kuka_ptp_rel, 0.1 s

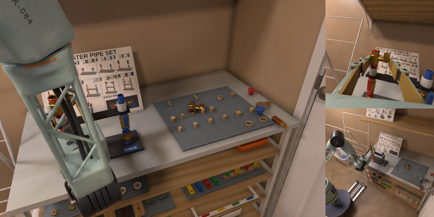R joints -1 46 129 128 89 4, 819 277 225, 60 80 4, 80 -61 0, 71. Torso joints 11. Base. Camera 386 -260 623, 76 35 -55, 40 -92 -4

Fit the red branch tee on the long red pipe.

PTP_REL {A1 -0.03, A2 0.48, A3 -0.01, A4 0.13, A5 1.49, A6 0.59}
GRIP(61.5)
